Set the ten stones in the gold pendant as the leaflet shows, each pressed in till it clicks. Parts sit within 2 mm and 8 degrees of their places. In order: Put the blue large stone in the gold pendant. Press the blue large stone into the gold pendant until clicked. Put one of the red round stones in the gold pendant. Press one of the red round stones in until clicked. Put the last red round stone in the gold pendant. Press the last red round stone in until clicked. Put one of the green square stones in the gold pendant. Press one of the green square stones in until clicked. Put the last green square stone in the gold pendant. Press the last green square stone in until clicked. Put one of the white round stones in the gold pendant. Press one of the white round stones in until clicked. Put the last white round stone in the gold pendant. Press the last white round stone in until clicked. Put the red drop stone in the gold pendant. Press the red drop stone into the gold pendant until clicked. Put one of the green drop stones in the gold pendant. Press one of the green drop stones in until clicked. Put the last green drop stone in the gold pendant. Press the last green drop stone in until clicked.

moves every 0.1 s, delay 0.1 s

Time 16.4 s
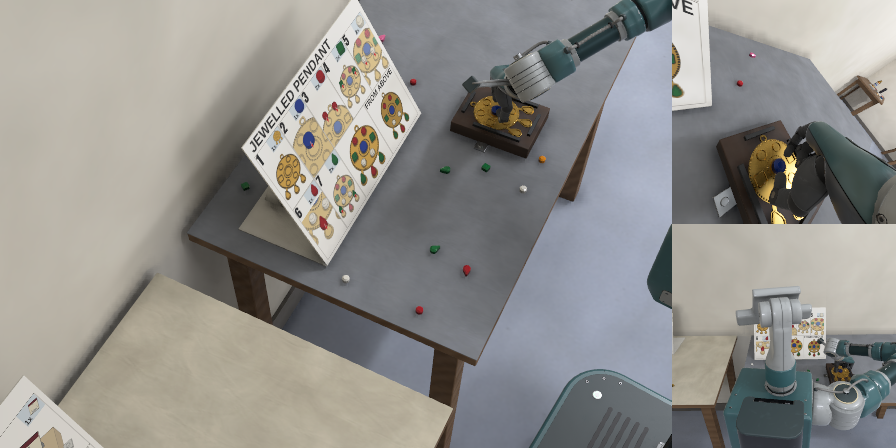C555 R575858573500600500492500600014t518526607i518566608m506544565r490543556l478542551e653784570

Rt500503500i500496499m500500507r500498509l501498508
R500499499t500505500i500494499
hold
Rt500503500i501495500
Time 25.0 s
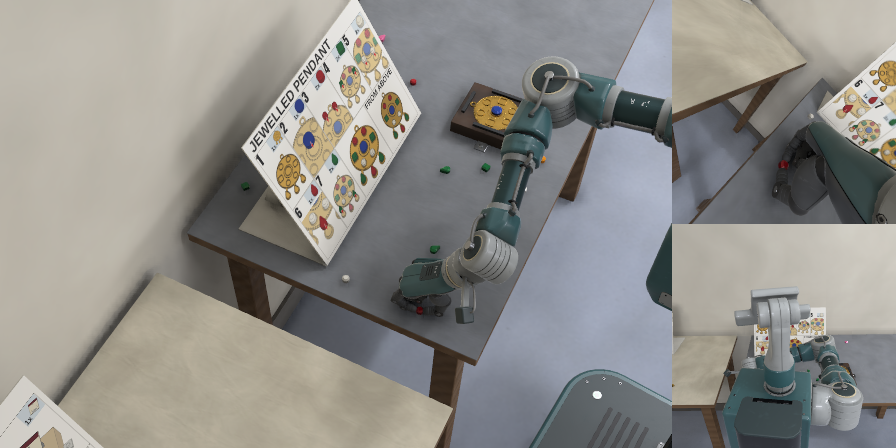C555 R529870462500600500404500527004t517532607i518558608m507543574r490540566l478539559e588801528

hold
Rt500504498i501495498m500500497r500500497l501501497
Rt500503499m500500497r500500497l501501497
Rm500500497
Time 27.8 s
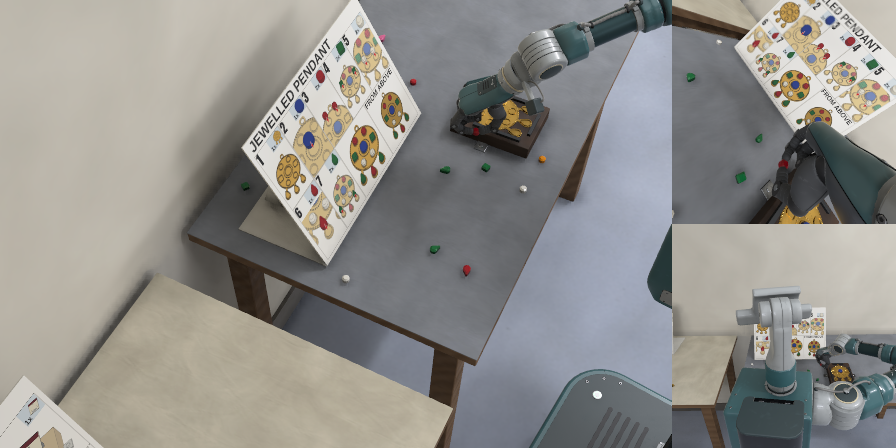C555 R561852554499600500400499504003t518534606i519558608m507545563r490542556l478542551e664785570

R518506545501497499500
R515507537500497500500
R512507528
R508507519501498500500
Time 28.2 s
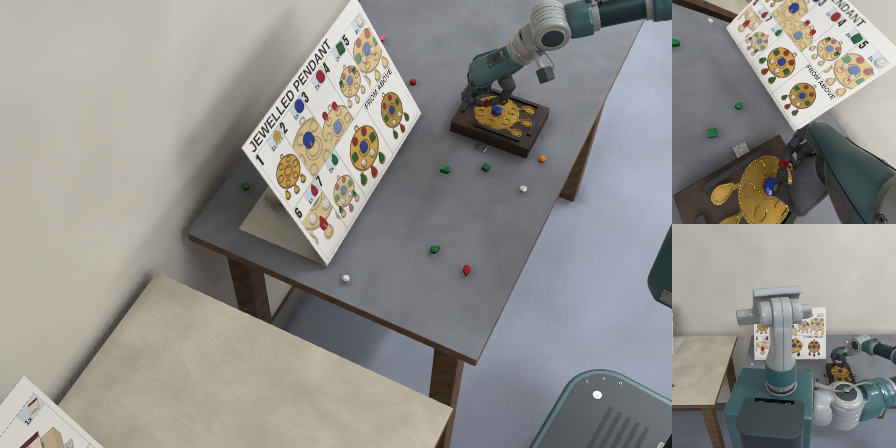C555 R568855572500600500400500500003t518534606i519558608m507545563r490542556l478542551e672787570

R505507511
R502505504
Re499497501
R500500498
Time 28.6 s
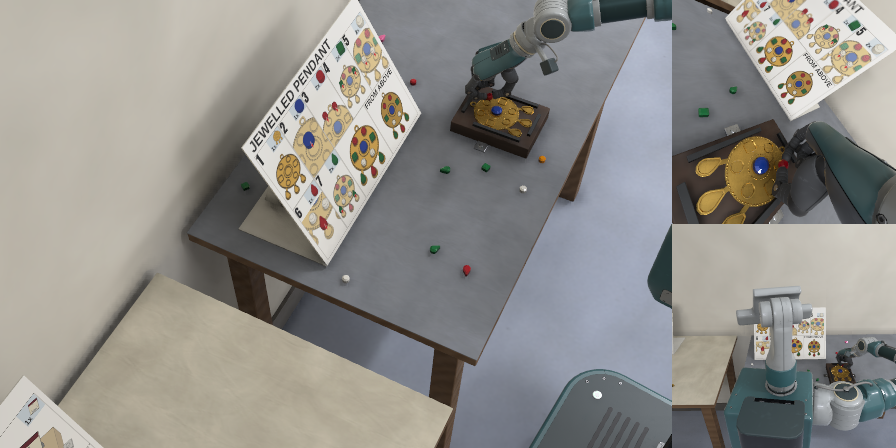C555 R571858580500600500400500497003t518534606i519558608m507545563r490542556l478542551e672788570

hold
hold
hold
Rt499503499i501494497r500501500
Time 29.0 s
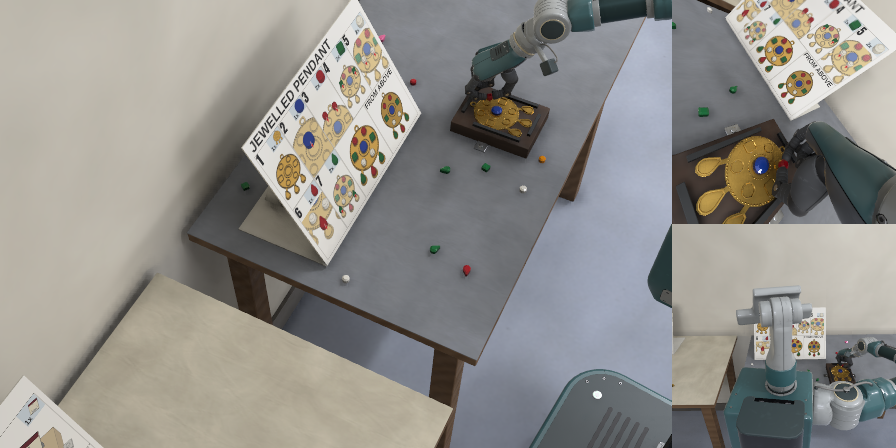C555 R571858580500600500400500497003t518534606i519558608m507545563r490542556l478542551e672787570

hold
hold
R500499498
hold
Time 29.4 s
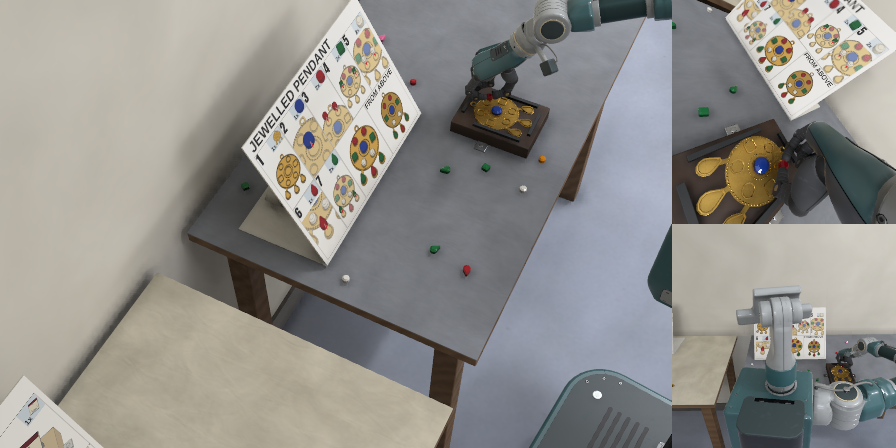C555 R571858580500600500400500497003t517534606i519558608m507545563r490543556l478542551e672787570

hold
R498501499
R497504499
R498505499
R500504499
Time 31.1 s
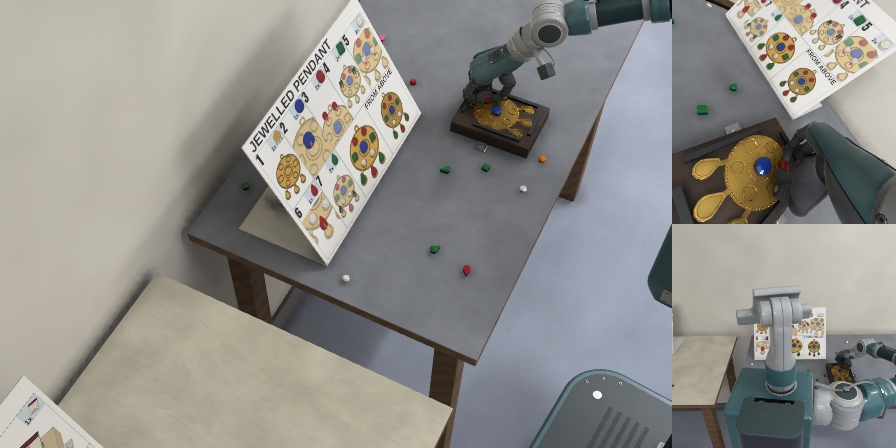C555 R570860580500600500400500497004t517533607i519558608m507545563r490543556l478542551e671788570

R500494499i500502500
Ri500502500m500500501
Rt500501500i499502500m500499505r500499502l500499501
Rm500498507r500498506l501498505
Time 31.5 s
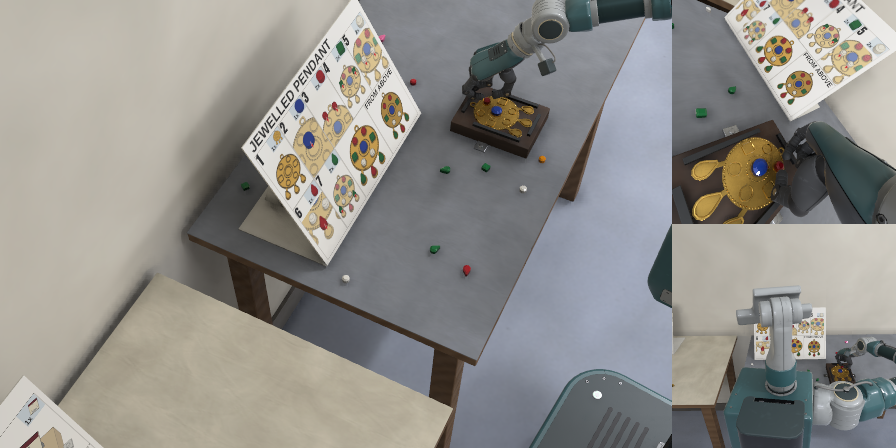C555 R570858580500600500400500497008t517530606i519561608m507545563r490543556l478542551e671788570

Ri499501500m500498508r500499504l500498504
Rt500502500i500498500m499500507r500498508l501499507
Rt500505500i500496500
Ri500495500
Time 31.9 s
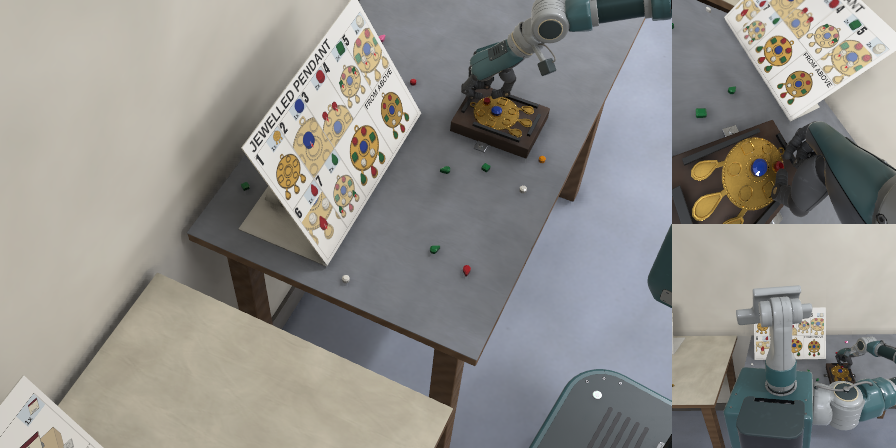C555 R570858580500600500400500497006t517531606i518562608m507543572r490541561l478539556e671788570

Rt500504500i500495500m500500501
Ri500495500
Ri500495500
Rt500502500i501495500
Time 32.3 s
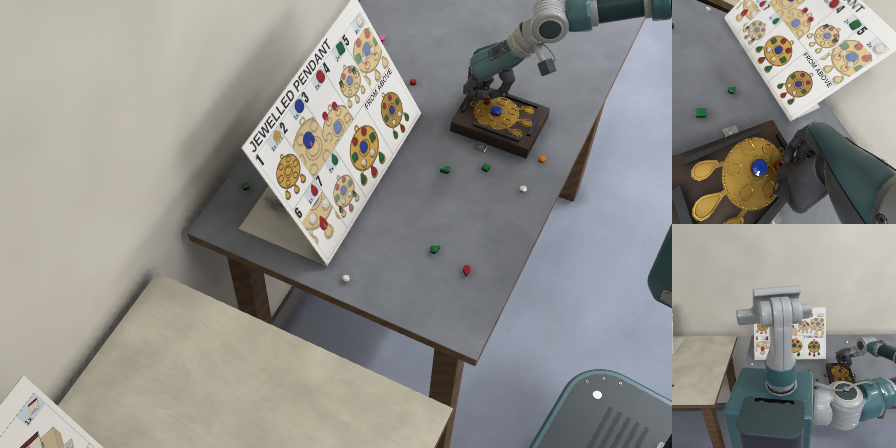C555 R570858580500600500400500497000t517536606i518557608m506543574r490540566l479539559e671788570

Rt500502500
Rt500503500i500497500
Rt500504500
Rt500504500
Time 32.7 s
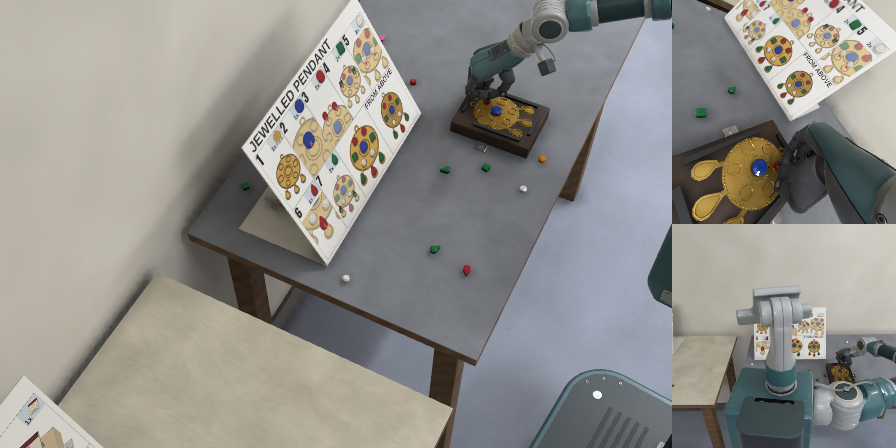C555 R570858580500600500400500497000t517538607i519552608m506543574r490540566l479539559e671788570

R500501498t500500499i500498499
R500504498t501502498i501496498m500500499r500501499l500500499
R500505499m500500497r500500497l500500498
R501507499t501505497i501495497
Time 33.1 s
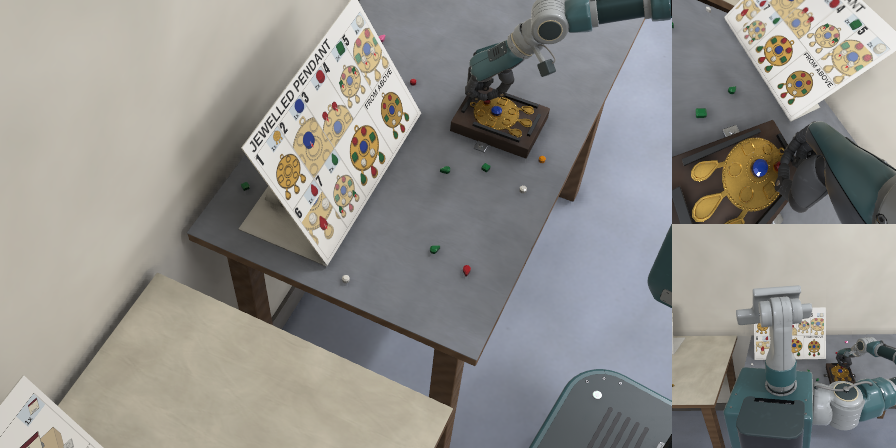C555 R569859580500600500400500497000t517539606i519551608m506543574r490540566l479539559e671788570

R502508498t502511494i502491494m500500497r500500497l500500497
R502510498t502516491i503487491m500500497r500500497
R502511498m500500497l501501498
R502511498m500500497r500500497l501501498
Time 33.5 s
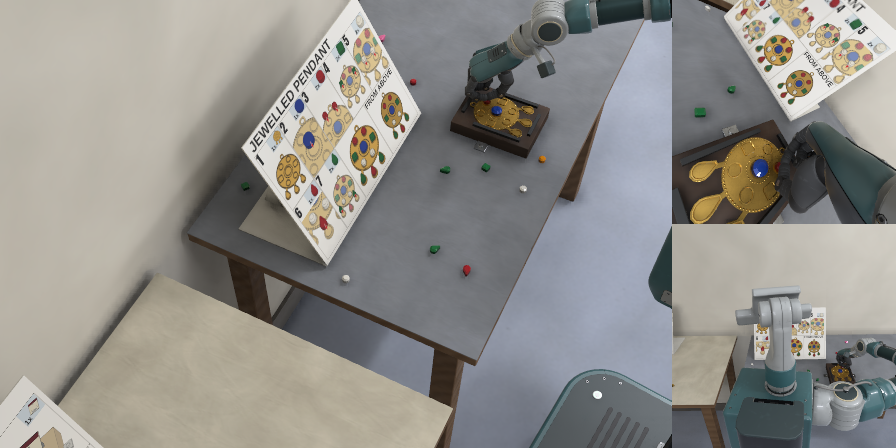C555 R569859580499600501400499497000t517540605i520550606m506543570r490540562l478540556e671788570

Rm500500497l501501498
Rm500500497r500501497l500501498
Rm500500497l500500498
Rr500501498l500500498
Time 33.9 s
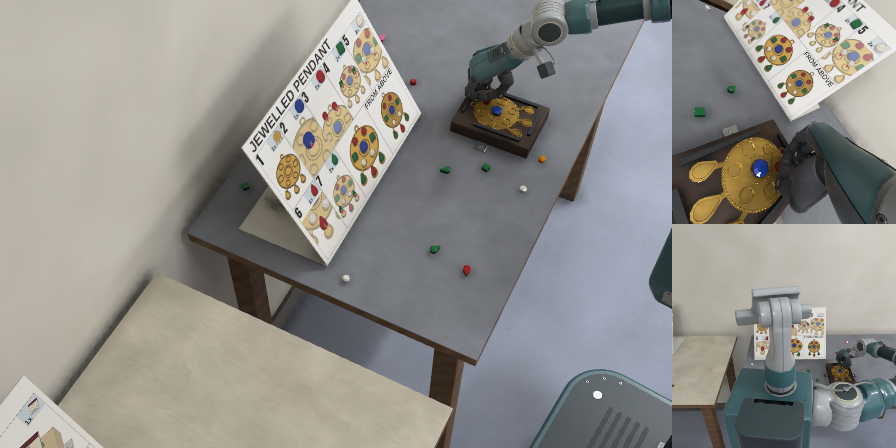C555 R569860580499600501400499497000t517540605i520550606m506543566r490540559l479541553e670788570

Rt502515492l500500499
R502504498t501508496i501494496m500500501r500500501l500500501
R501497499t500497500i499507500m500500504r500500504l501499504
R494489503500505500500t500487501i498517501m500500509r500499508l501497505
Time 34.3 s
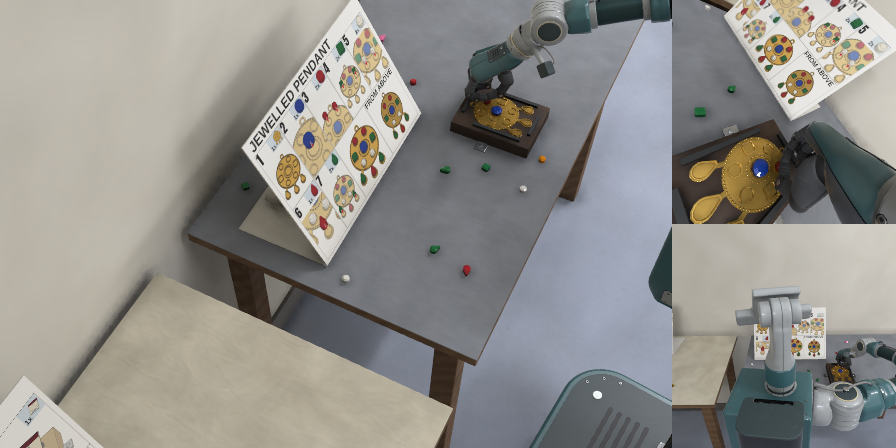C555 R569860580500600500400500497000t518540605i521550606m506543565r490541558l478541553e670788570

R485482509500511500500t500486502i497517502m500500509l500499506
R474484516500518500500t500489503i497511502
R464491523501524500500t500495501r500500502
R460498526501526500500i499501500e452488501
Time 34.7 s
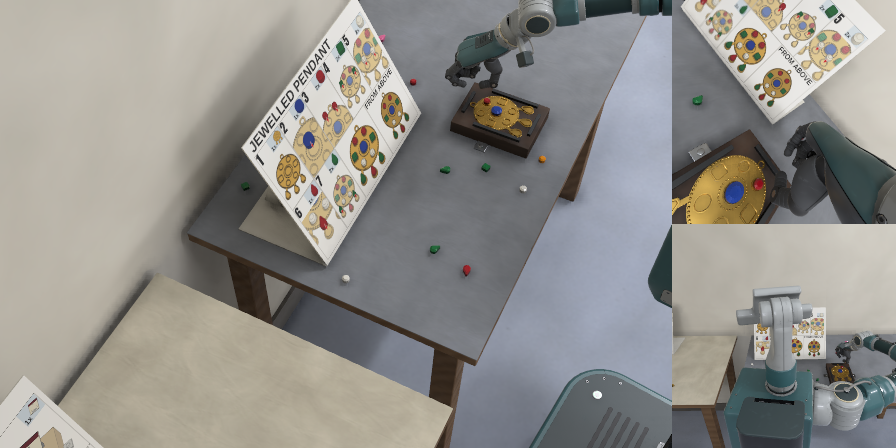C555 R561854586500600500402500518013t518527607i518567608m506543574r490540565l478539559e665786570

R459502526501527500500
R460506526501527500500
R462513525501525500500
R469518520502520501500
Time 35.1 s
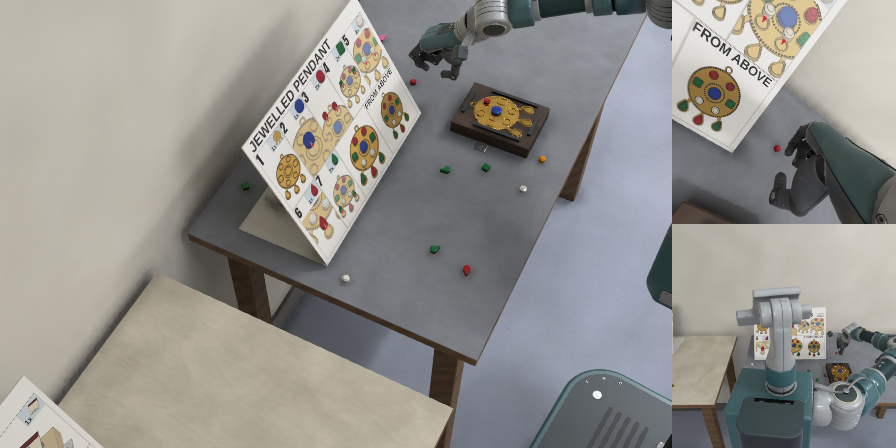C555 R542856597500600499416501554015t518526607i517568608m506543575r490540566l478540559e644784569

R479519513502515501500
R489517506501509500500e476509492
R496513502
R499507500501501500500
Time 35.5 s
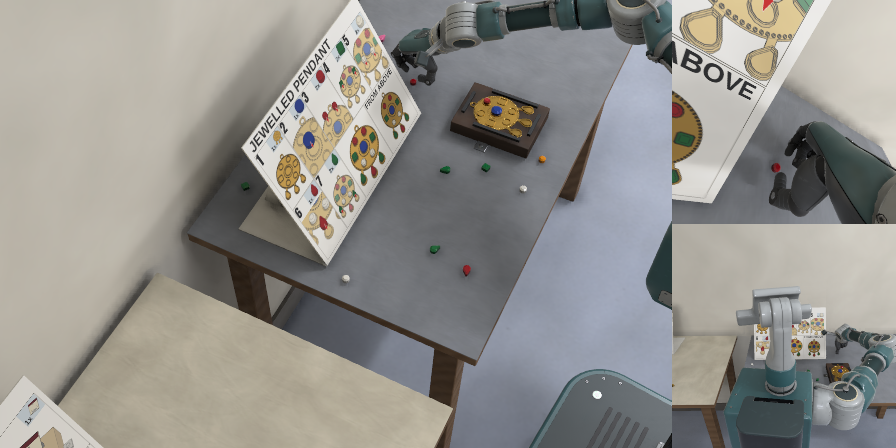C555 R534864602500600500428500569015t518526607i517568608m506543575r490540566l478540559e629789564

R500503499
R500501498
hold
hold
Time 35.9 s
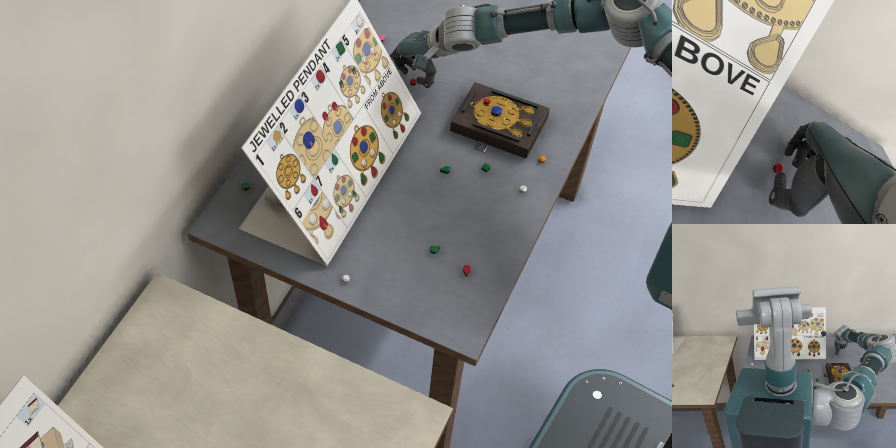C555 R534866603500600500428500570015t518526607i517568608m506543575r490540566l478540559e627790564

hold
R501502499
R502505499
R502508499
R501508499
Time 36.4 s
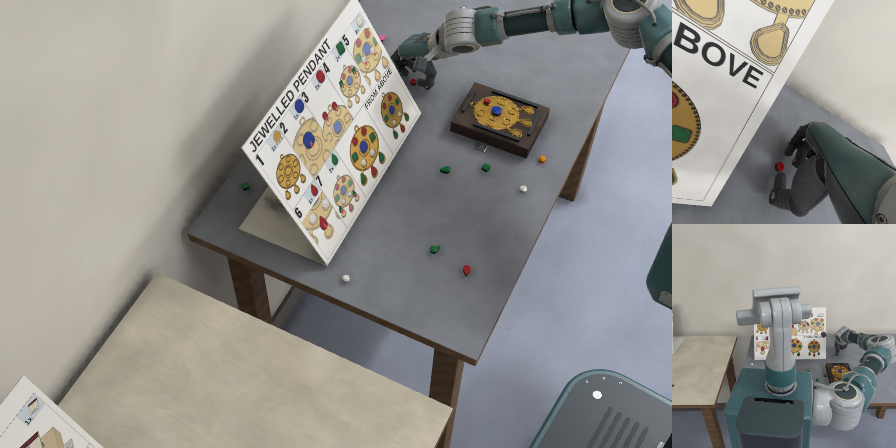C555 R534868603500600500428500570015t518526607i517568608m506543575r490540566l478540559e627790564

R500506498
R500503498
R501502499
hold
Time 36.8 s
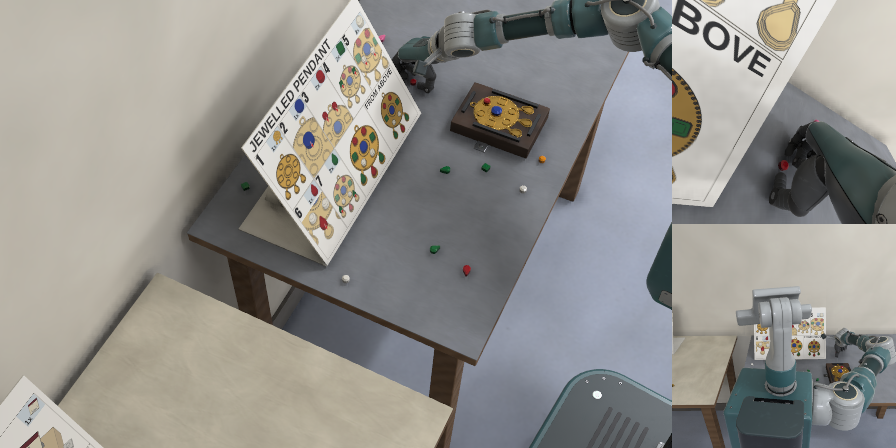C555 R534870603500600500428500570015t518526607i517568607m506543575r490540566l478540559e627792563

hold
R501500498t500505500i500496501
R501498498
Ri501495501
Rt500503500i501495500
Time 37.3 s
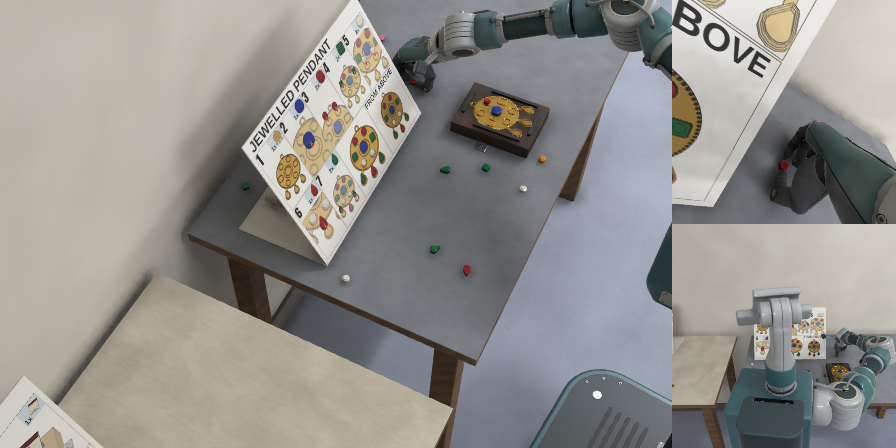C555 R534870603500600500428500570009t518530607i518564608m506543575r490540566l478540559e627792563

Ri501495500
Ri500495500
Rt500502500i500495500
Rt500503500i500495500
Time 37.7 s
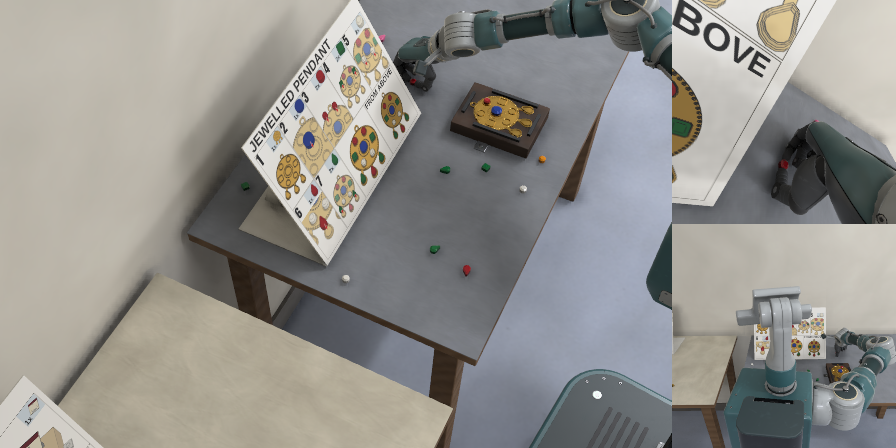C555 R534870603500600500428500570004t518532607i518559608m506543575r490540566l478540559e627792563

Rt500501499i500498499m500500499
Rt501503497i501497497m500500497r500500498l501500498
Ri501496497r500500497
Rt500505498i501495498m500500497l501500497
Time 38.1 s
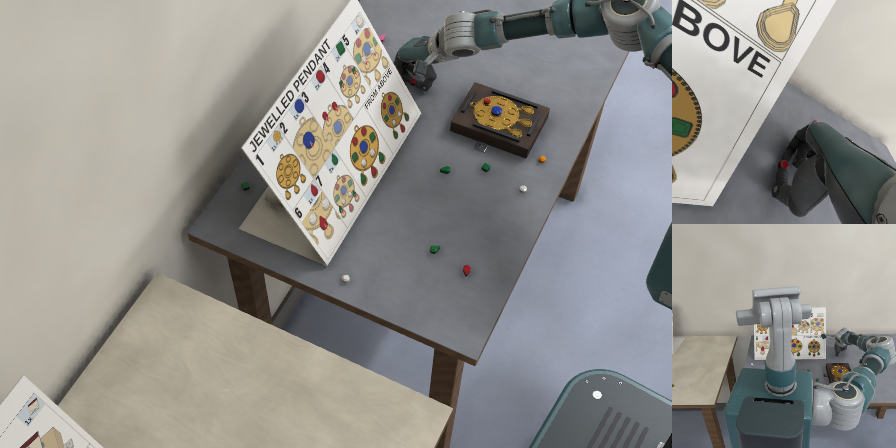C555 R534870603500600500428500570003t518533606i518558608m506543573r490540565l479540558e627792563

Rm500500497r500500497
Rm500500497r500500497l500500498
Ri501494497m500500497r500500497l500500498
R500498499
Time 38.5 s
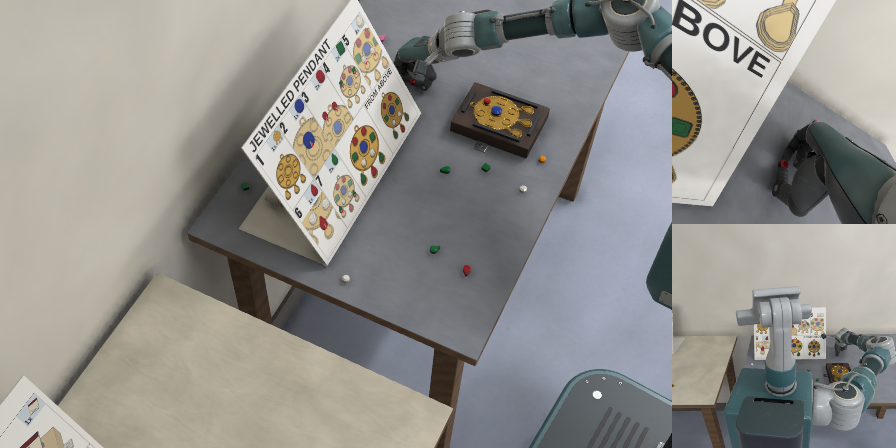C555 R534869603500600500428500570002t518533606i518558608m507543569r490540561l479540556e627792563

R501492498m500500497r500500497l500501498
R502485497
R506479493m500500497r500501497l500501498
R511475487
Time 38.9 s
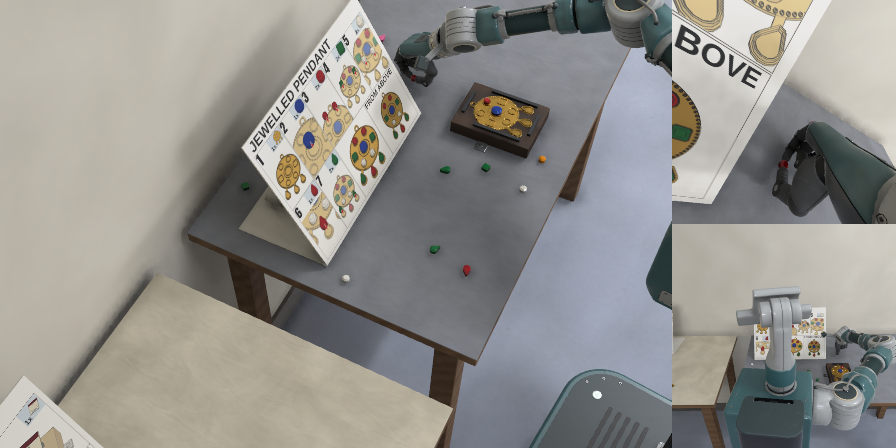C555 R535865602500600500428500570002t518533606i518557608m507543566r491540559l479541553e628790564

R521476478m500501498l500501498e527479507
R530479470m500501498r499501499
R534484465
R535490464499501500500
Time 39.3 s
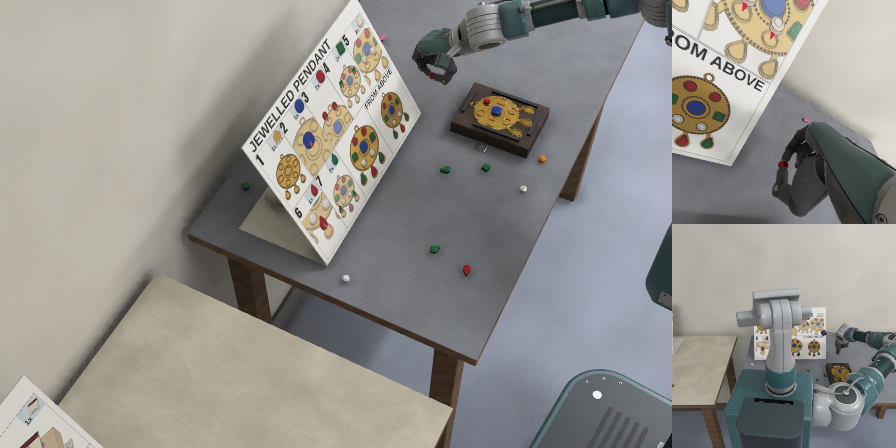C555 R545856593499600501428499570003t518533606i518557608m507544563r490541557l478542551e640782568

R535497463m500501499r500502499
R534501464e532499502
R529505469e525500501
R523508475e517502500
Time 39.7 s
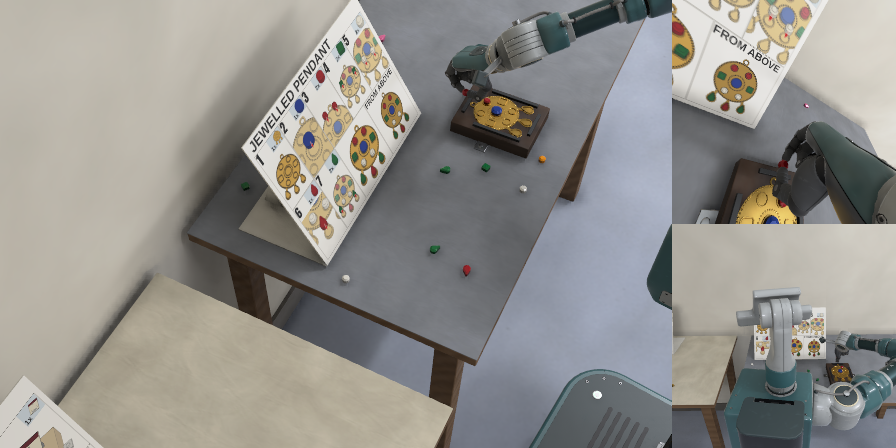C555 R560854578499600501429499570003t518533606i518557608m507545562r490543556l478542551e656780570

R515510483
R508508490
R504506495
R502503498
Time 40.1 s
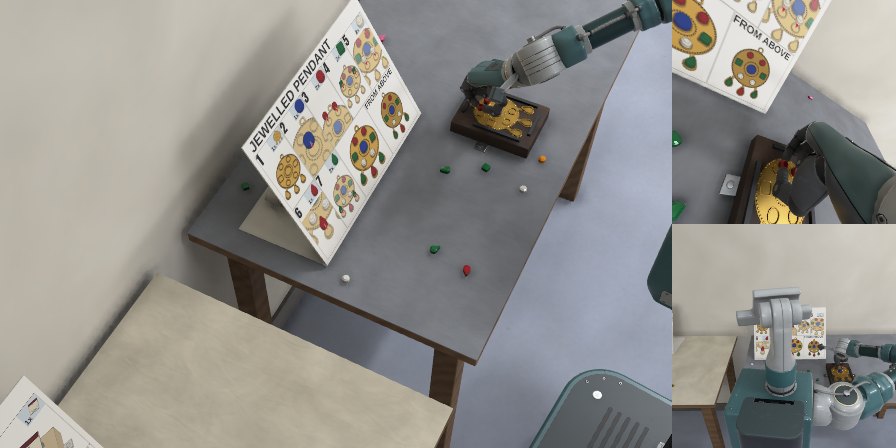C555 R566858573500600500429500570003t518533606i518557608m507545562r490543556l478542551e661781570

hold
R500500498
hold
hold
R500499499
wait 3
R500501500
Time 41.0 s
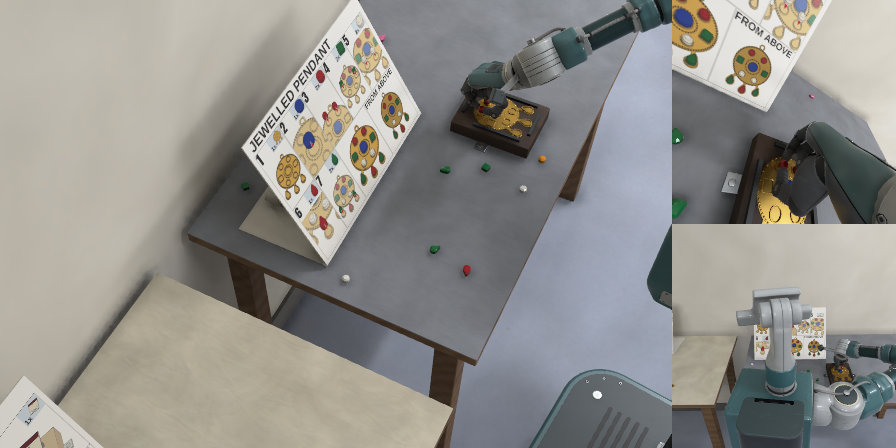C555 R566859572500600500429500570003t518533606i518557608m507545562r490543556l478542551e661782570

R500503501
R500504501
R501503500
R501503499
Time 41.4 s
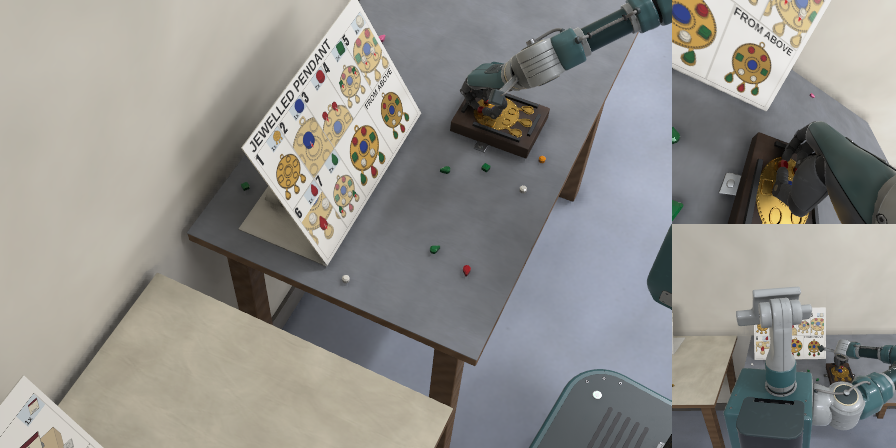C555 R566860573500600500429500570003t518533606i518557608m507545562r490543556l478542551e661782570

R500503498
hold
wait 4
Rt500502499i500497498
R501499498t500501500i500499500
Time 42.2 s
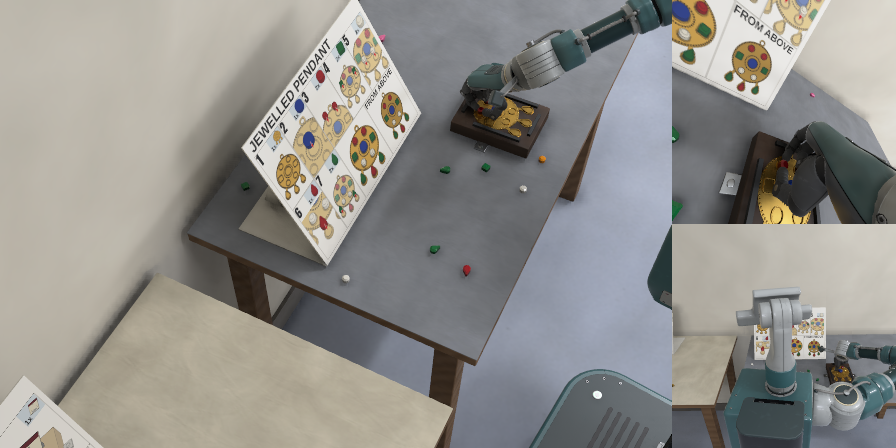C555 R566861573499600500429500570003t518533606i518557608m507545562r490543556l478542551e661783570

R501496499t500499500i500501500
R500493499t500498500i500501500
R500493499t500497501i500502500
R501495499t500497501i500502500
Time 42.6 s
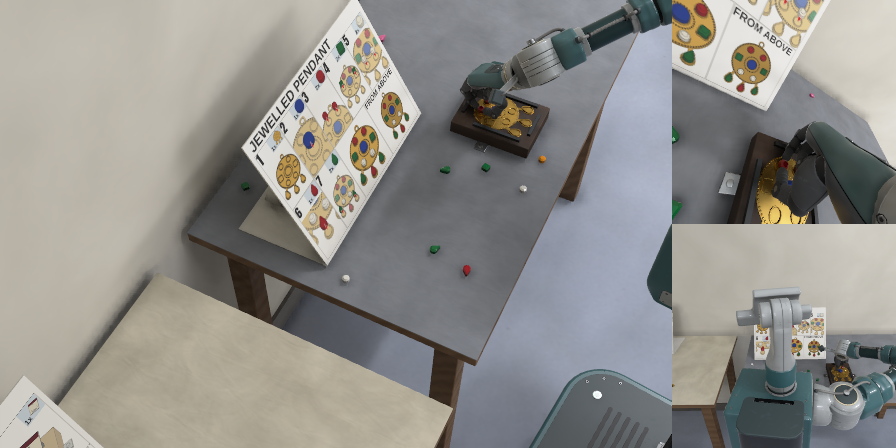C555 R566860573500600500429500570005t517532607i518559608m507545562r490543556l478542551e661782570

Rt500498500
R500498499t500500499i500503499m500499505r500499502l500500502
Rt500502499m500499506r500498506l500499503
Rm500500506r500499505l501497504
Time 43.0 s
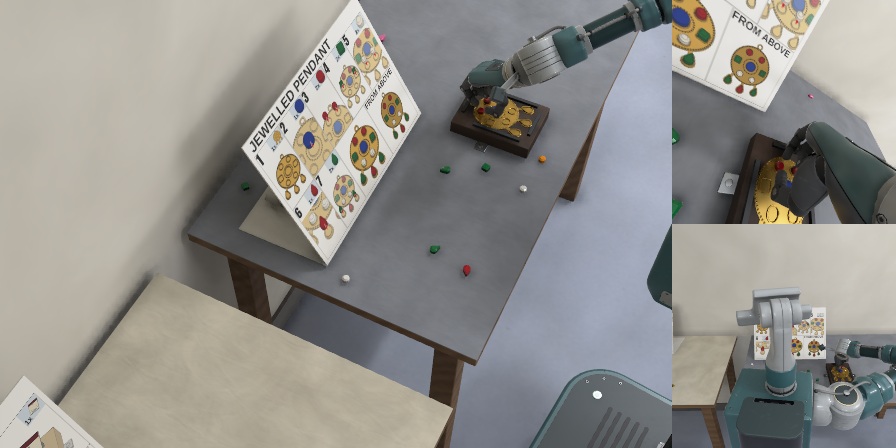C555 R567859573500600500429500570009t517530607i518561608m507545563r490543556l478542551e662782570

Rt500503500i500497500m500499508r500498508l501498507
Rt500505500i500495500
Rr500499504
Ri500495500
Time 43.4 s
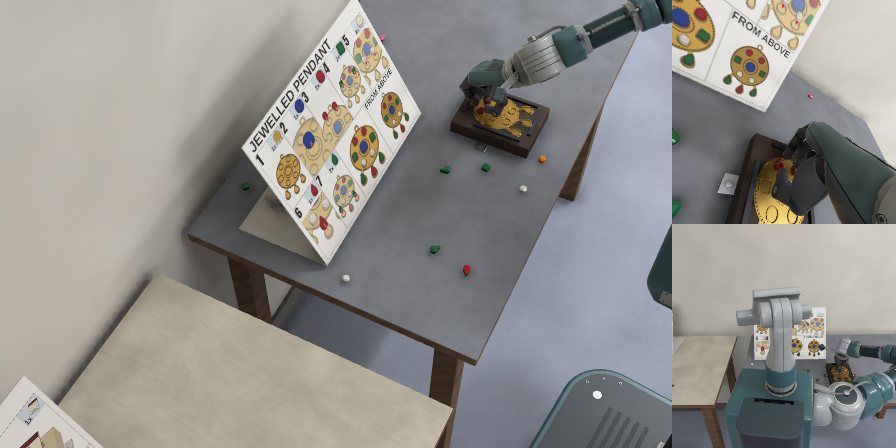C555 R567858573500600500429500570006t517532606i518561608m507544571r490540564l479539557e662782570

Ri501495500
Rt500501500
Rt500502500i501495500
Rt500503500
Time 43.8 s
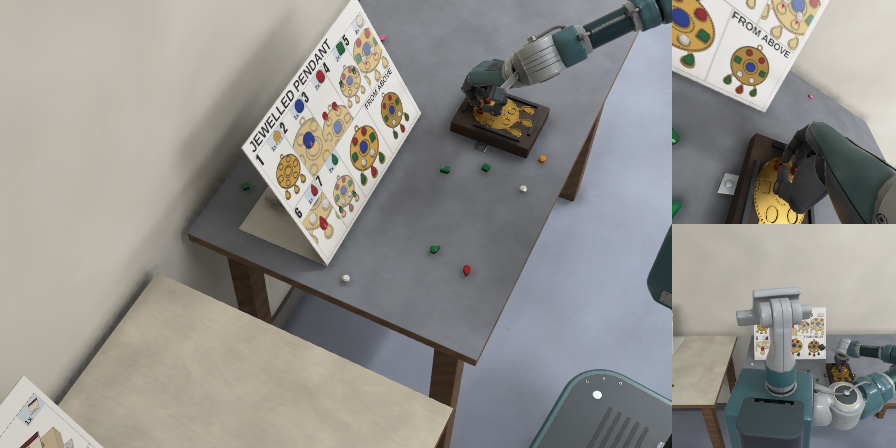C555 R567858573500600500429500570000t517536607i519555608m507543574r490540566l479539560e662782570

Rt500503500
Rt500504500
R500500499t500505500
R500502499t500502498i500497498
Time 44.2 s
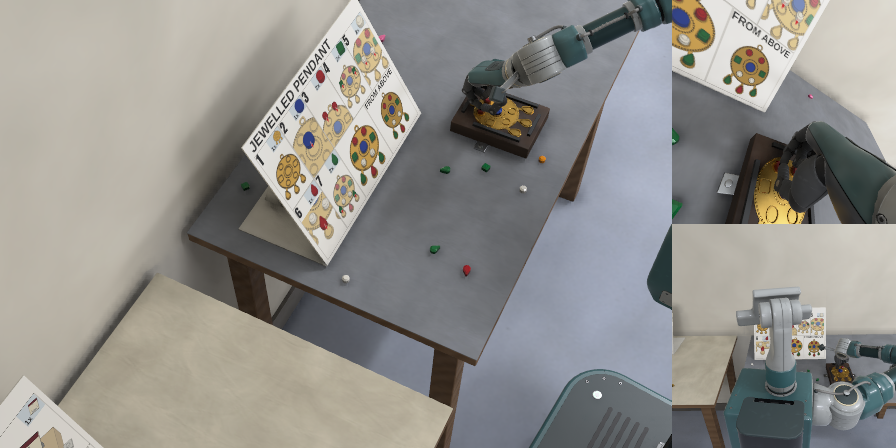C555 R567858573500600500429500570000t517539607i519552608m507543574r490540566l479539560e662782570

R500504499t500502498i500496498m500500497r500500497l500500498
R501506499t501504497i501494497
R501508499t502510494i502490494m500500497r500500497l500500497
R501510498t503515491i503486491m500500497r500500497
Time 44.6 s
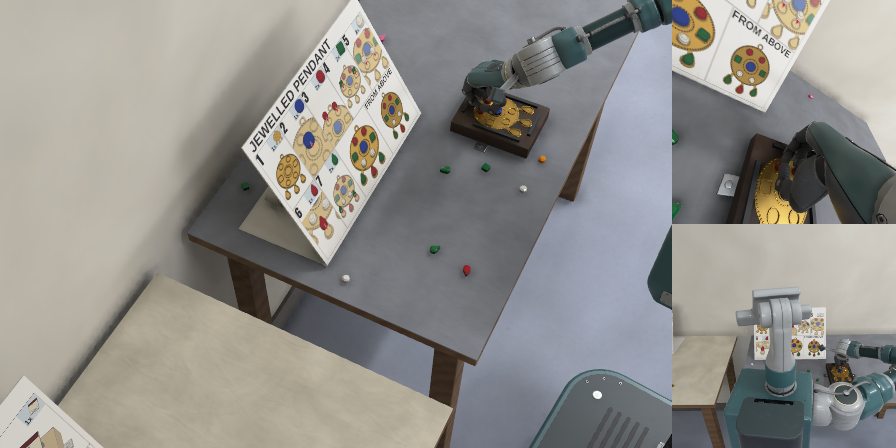C555 R566859574499600500429499570000t517540606i519551607m507543571r490540563l479539558e661782570

R501511498m500500497r500500497l501501498
R502512498m500500497r500500497l501501498
R502513498m500500497r500500497l501501498
Rm500500497l500500498
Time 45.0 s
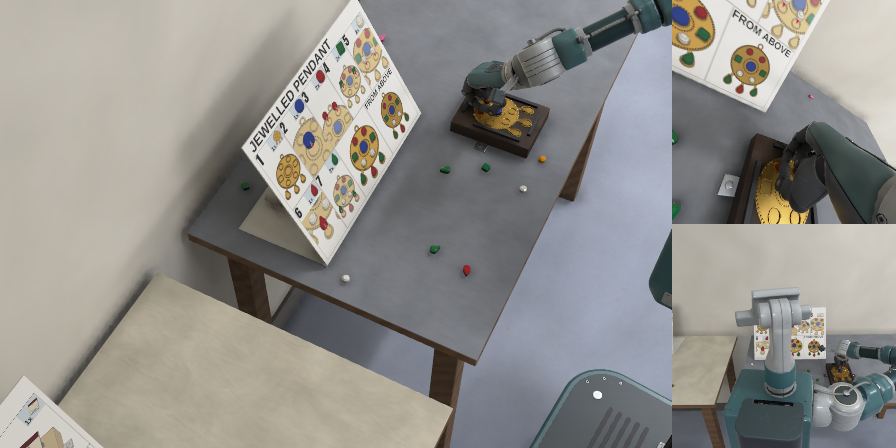C555 R566860574498600501429499570000t517540605i520550606m507543568r490540560l479540555e661783570

Rm500500497r500501497l500500498
Rm500500497l500500498
Rm500501498l500501498
R502512498i503487492
R502506498t502508496i501494496m500500502r500500501l500500501
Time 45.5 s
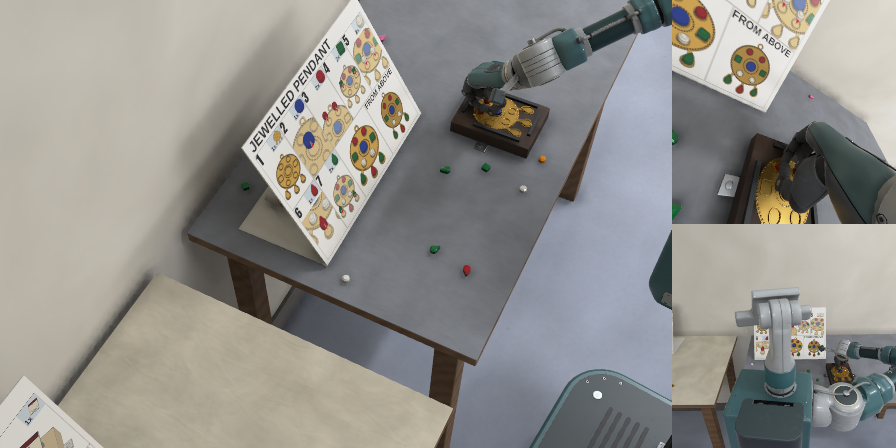C555 R566860574498600500429499570000t517540605i520550606m507544564r490541557l479541552e661783570

R502500497t501497501i499507500m500497504r500499504l500499503e501496500
R501491490t500490500i498517502m499501508r500499507l501498507
R500484479500499500500t500486502i497517502m499501508
R501486465501498500500t499489501i497511501m500501506r500500504l500499504
